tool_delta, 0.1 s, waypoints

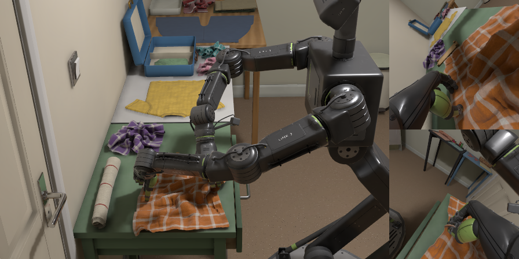R 36 988 1376, 13 99 -1, -4 -1 -100, 0, tips 16 38 123, 24 50 126, 6 49 124, -10 43 56, -22 42 51. L -186 1032 1396, -18 98 2, 1 2 -100, 35, tips 15 -20 125, 24 -72 125, 7 -69 125, -10 -40 66, -22 -39 59. Base. Camera 1828, -2 50 87, 100 3 0

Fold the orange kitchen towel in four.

R500500501500500500500t505539478i493479489m498484489r500500500l501499500 L502501506500500500492t500494499i500504500m500503500r500500500l500500499 B500501500
